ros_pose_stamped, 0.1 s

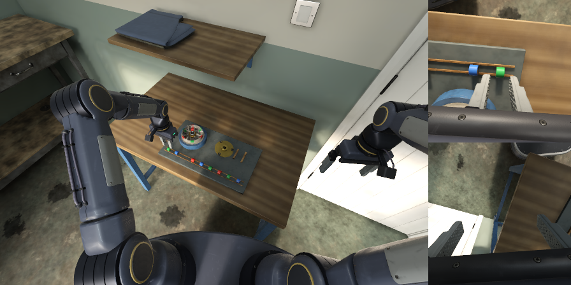R 368 -356 261, 0 0 -100, 0 100 0, 110. L 556 271 60, 0 0 -100, 37 93 0, 28. Base. Camera 47 7 783, 60 6 -80, 10 -100 0
right_pose: {position: {x: 0.3675, y: -0.3564, z: 0.2614}, orientation: {x: 0.000, y: -1.000, z: 0.000, w: 0.001}}
right_gripper: {position: 0.1100}
left_pose: {position: {x: 0.5560, y: 0.2714, z: 0.0600}, orientation: {x: -0.189, y: -0.982, z: 0.001, w: 0.001}}
left_gripper: {position: 0.0279}
base: {forward: 0.0000, left: 0.0000, turn_left: 0.000}

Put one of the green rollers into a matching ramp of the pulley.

right_pose: {position: {x: 0.3674, y: -0.3563, z: 0.2614}, orientation: {x: 0.000, y: -1.000, z: 0.000, w: 0.000}}
left_pose: {position: {x: 0.5554, y: 0.2719, z: 0.0599}, orientation: {x: -0.190, y: -0.982, z: 0.000, w: 0.000}}
